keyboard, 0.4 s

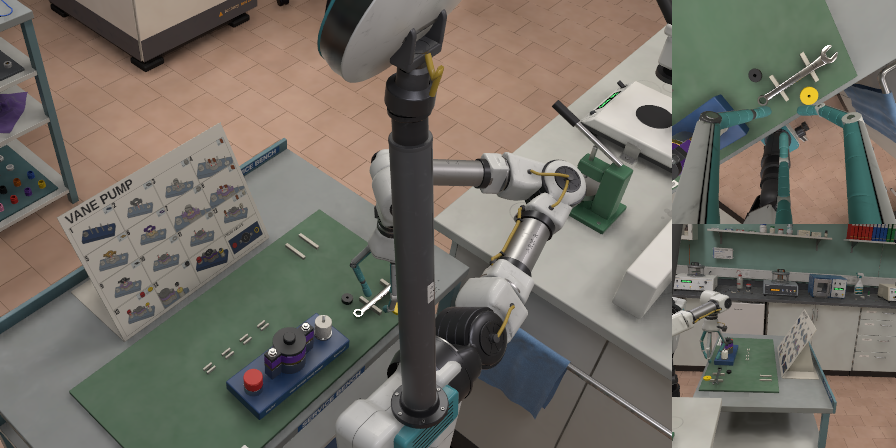R 155 1281 1042, 0 100 -1, 96 0 -29, 46, tips 0 -29 199, 26 15 200, -25 14 200. Camera 1375, 3 72 70, 100 -5 0

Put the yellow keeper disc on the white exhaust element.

> d29 f30 w22 e3
